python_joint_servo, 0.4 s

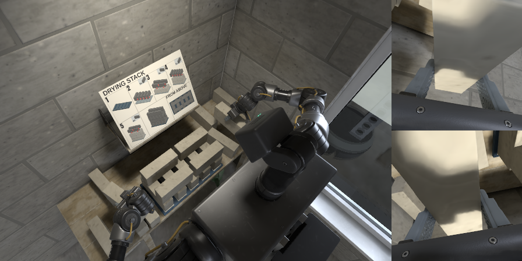R joints 30 64 -48 99 -54 -31 101, 491 -475 955, 37 -1 -93, 0 100 -1, 60. L joints 16 36 -46 120 -30 -87 96, 475 246 975, 60 17 -78, -25 97 2, 60. Torso joints 938. Base. Camera 31 297 2068, 38 -41 -83, -67 -74 5
right.servo_j([0.520, 1.120, -0.841, 1.722, -0.949, -0.548, 1.767])
right.gripper.move(0.060)
left.servo_j([0.288, 0.634, -0.804, 2.097, -0.519, -1.515, 1.667])
left.gripper.move(0.060)
torso.move(0.938)
base.move(0.000, 0.000, 0.000)

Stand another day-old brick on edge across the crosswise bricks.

right.servo_j([0.652, 1.052, -0.865, 2.021, -1.261, -0.675, 2.141])
right.gripper.move(0.050)
left.servo_j([0.295, 0.385, -0.762, 2.155, -0.510, -1.707, 1.456])
left.gripper.move(0.050)
